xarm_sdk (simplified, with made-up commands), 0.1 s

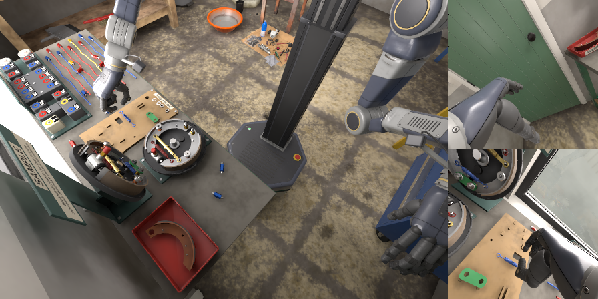R 523 -417 72, 0 0 -100, 99 -14 0, 6, tips 17 32 107, 18 62 108, 6 44 75, -10 40 66, -22 39 60. L 443 404 164, 29 0 -96, -96 0 -29, 96, tips 15 12 123, 21 -106 124, 4 -106 125, -13 -107 122, -28 -104 102. Base. Camera 700 138 640, -40 -27 -88, -59 81 2
right.set_servo_cartesian([522.6, -417.1, 71.7, 180.0, 0.0, 82.2])
right.set_gripper_position(54)
right.move_thumb(17.4, 31.6, 106.5)
right.move_index(18.1, 61.9, 107.8)
right.move_middle(6.4, 43.5, 74.5)
right.move_ring(-10.0, 40.0, 65.8)
right.move_little(-21.6, 39.0, 59.9)
left.set_servo_cartesian([442.6, 403.7, 164.3, -162.9, -0.1, -89.9])
left.set_gripper_position(850)
left.move_thumb(15.1, 12.0, 123.1)
left.move_index(21.1, -105.7, 124.2)
left.move_middle(4.0, -106.2, 125.3)
left.move_ring(-12.5, -106.9, 121.6)
left.move_little(-28.1, -104.4, 102.2)
base.move(0.0, 0.0, 0.0)

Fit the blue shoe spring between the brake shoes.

right.set_servo_cartesian([522.3, -422.2, 48.9, 179.9, 0.1, 82.1])
right.set_gripper_position(53)
right.move_thumb(17.2, 31.4, 106.7)
right.move_index(17.7, 62.1, 108.1)
right.move_middle(6.4, 43.5, 74.6)
right.move_ring(-9.9, 40.2, 65.8)
right.move_little(-21.4, 39.1, 59.9)
left.set_servo_cartesian([442.6, 403.7, 163.7, -162.9, -0.1, -89.9])
